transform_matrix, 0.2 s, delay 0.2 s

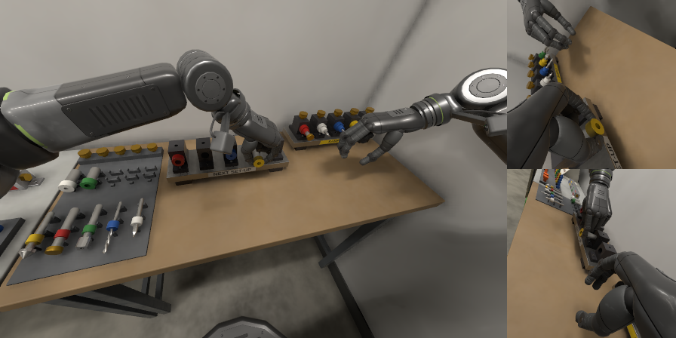R 457 -366 97, 0 27 -96, 44 86 25, 40, tips 15 19 125, 23 74 125, 6 75 125, -10 40 66, -21 39 60. L 509 -132 72, 19 -1 -98, 7 100 0, 10, tips 14 -30 124, 15 -66 125, 6 -45 62, -10 -43 56, -22 -42 51. Base. Head -15 31. Camera 218 -25 361, 66 -22 -72, -24 -97 7
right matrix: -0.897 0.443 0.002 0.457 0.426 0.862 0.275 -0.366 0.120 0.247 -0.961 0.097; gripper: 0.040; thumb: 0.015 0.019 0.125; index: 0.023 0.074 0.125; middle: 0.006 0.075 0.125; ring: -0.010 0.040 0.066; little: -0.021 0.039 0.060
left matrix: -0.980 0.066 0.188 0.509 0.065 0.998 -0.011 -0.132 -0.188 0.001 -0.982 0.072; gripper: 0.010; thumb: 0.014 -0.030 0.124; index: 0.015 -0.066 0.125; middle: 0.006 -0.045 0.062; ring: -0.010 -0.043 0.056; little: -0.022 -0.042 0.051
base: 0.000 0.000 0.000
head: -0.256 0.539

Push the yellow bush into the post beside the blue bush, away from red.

right matrix: -0.897 0.443 0.002 0.457 0.426 0.862 0.275 -0.366 0.120 0.248 -0.961 0.096; index: 0.024 0.074 0.125; ring: -0.009 0.040 0.066; little: -0.021 0.039 0.059
left matrix: -0.980 0.068 0.188 0.513 0.067 0.998 -0.011 -0.132 -0.188 0.002 -0.982 0.072; gripper: 0.000; thumb: 0.016 -0.052 0.117; index: 0.019 -0.045 0.118; little: -0.021 -0.042 0.051
